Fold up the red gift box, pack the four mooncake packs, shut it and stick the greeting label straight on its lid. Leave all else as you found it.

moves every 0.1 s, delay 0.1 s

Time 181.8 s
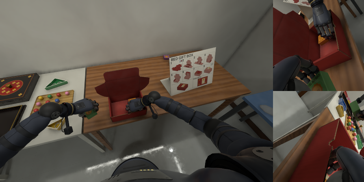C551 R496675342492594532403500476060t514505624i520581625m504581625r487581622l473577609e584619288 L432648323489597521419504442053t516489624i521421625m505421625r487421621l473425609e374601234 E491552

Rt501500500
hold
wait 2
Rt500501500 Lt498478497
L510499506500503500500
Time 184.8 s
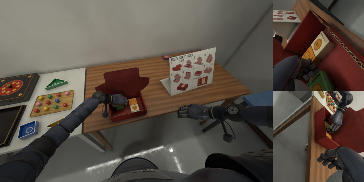C551 R574648315502595530402496520084t515497624i521596625m504597625r487596622l473595607e635547257 L470675351494597525403500475068t515496624i521413625m504413625r488412622l473413609e409618269 E491552

Ll500498500
R500500500500500500500 Ll500497499
hold
hold
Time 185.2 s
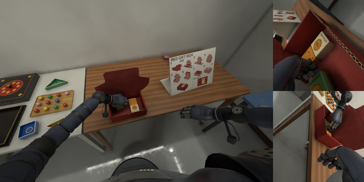C551 R577647314503595530403497522084t515497624i521596625m504597625r487596622l473595607e635545255 L469675351494597525403500475069t515495624i521412625m504412625r488411622l473410609e409618268 E491552

hold
hold
R500500499 L500499500
L501499500
hold
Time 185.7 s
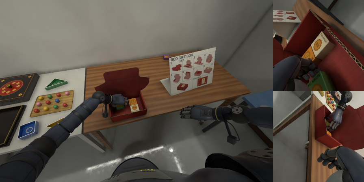C551 R577647314503595530403497522084t515497624i521596625m504597625r487596622l473595607e635545255 L469675351494597525403500475069t515495624i521412625m504412625r488411622l473411609e408618269 E491552

hold
hold
L500478498
L500457496
L501448494
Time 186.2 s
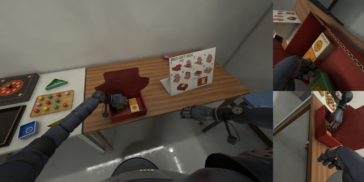C551 R577647314503595530403497522084t515497624i521596625m504597625r487596622l473595607e635545255 L470674351494597525403500475069t515495624i521412625m504412625r488411622l473411609e407617269 E491552

L499452489500499500500t500504500i500495500m500495500r500496500l499495498
L483464484500496500500t500507500i500492500m500492500r500492500l499493497
L464478479500492500500
L454485476499490500500l499494497
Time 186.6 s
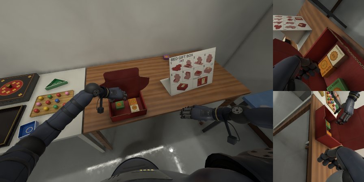C551 R577648314503595530403496522084t515497624i521596625m504597625r487596622l473595607e635545255 L467652346493596526404500473076t515498625i521407625m504407625r488407622l473409609e399613267 E491552

L452486476499489500500
L454486476500489501500l499495498
L455485476500490501500
R501500500 L455485477500490500500
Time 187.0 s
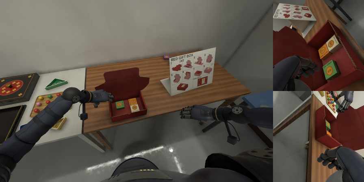C551 R577647314503595530403497522084t515497624i521596625m504597625r487596622l473595607e636545255 L447645336489596524409500458083t515502624i521404625m504404625r488403622l473406607e385608253 E491552

L454485477500489500500
L454485476500489501500
L454485476500490501500
L454486477500490500500
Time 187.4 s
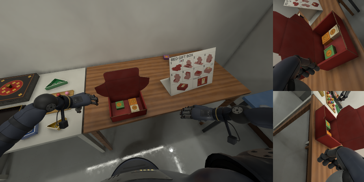C551 R577647314503595530403497522084t515497624i521596625m504597625r487596622l473595607e636545255 L427638326484596523417500444083t515502624i521404625m504404625r488403622l472403606e371595236 E491552

L454486477500489500500
L454486477500489501500
L456485478499490501500
L457485478499491500500e498404490
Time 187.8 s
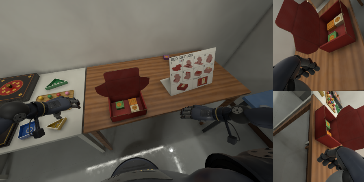C551 R577647314503595530403497522084t515497624i521596625m504597625r487596622l473595607e636545255 L407632315480596521427500432084t515502624i521404625m504404625r488403622l472403606e362569222 E491552

L456485477500490500500
L453484477500489501500
L453484477500489501500
L451484477500489501500
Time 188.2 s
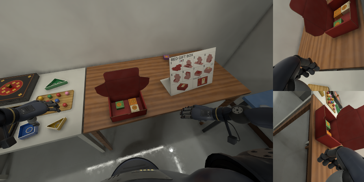C551 R577647314503595530403497522084t515497624i521596625m504597625r487596622l473595607e635545255 L390626307478596518436500423084t515502624i521404625m504404625r488403622l472403606e364531218 E491552

L452485477500489501500
L454485476500490500500
L454485476500490500500
L454485477500490501500
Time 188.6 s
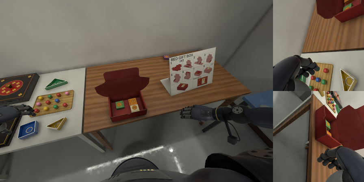C551 R577647314503595530403497522084t515497624i521596625m504597625r487596622l473595607e636545255 L367619295474596514451500413084t515502624i521404625m504404625r488403622l472403606e369526204 E491552

L454485477500490501500
L454485477500489501500
L454485476500489501500
L454486476500490500500e506500489
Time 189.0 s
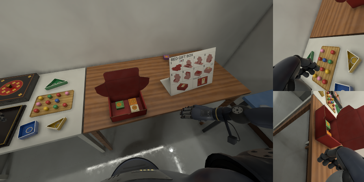C551 R577647314503595530403497522084t515497624i521596625m504597625r487596622l473595607e635545255 L347612285472595511466500406084t515502624i521404625m504404625r488403622l472403606e373528193 E491552

L453485477500490500500
L454485477500489501500
L456485478500489501500
L472490486
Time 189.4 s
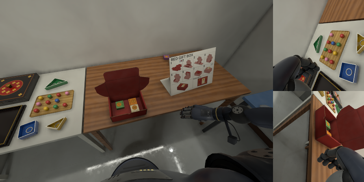C551 R577647314503595530403497522084t515497624i521596625m504597625r487596622l473595607e635544255 L329606276470595507479500402084t515502624i521404625m504404625r488403622l472403606e375529188 E491552

L490496495
L499500500
hold
hold
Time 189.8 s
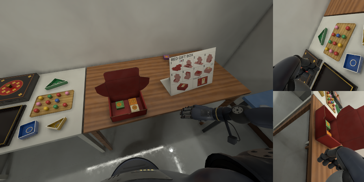C551 R577647314503595530403497522084t515497624i521596625m504597625r487596622l473595607e636544255 L320603271470595505486500401084t515502624i521404625m504404625r488403622l472403606e375530188 E491552

L500500500500499500500
B501500499
B503500494
B507500487
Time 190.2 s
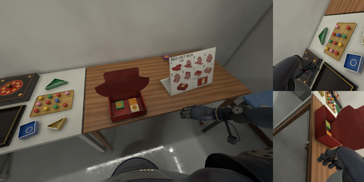C551 R577647314503595530403497522084t515497624i521596625m504597625r487596622l473595607e636544255 L319603271470595504487500401084t515502624i521404625m504404625r488403622l472403606e375530188 E491552

B511500479
L501500503 B515500472
B519499465
R501500500 B522499458
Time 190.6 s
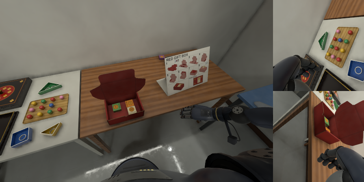C551 R577647314503595530403497522084t515497624i521596625m504597625r487596622l473595607e636544255 L320603271470595505487501401084t515502624i521404625m504404625r488403622l472403606e375530188 E491552

B525499453
L501500501 B529499448
B532498441
B534498435
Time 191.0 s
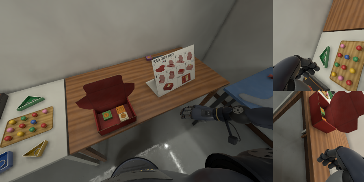C551 R578647314503595530403497522084t515497624i521596625m504597625r487596622l473595607e636544255 L320603272470595505487501401084t515502624i521404625m504404625r488403622l472403606e375530189 E491552

L501500502 B536498431
R501501500 B539497428
B541497423
B542497422
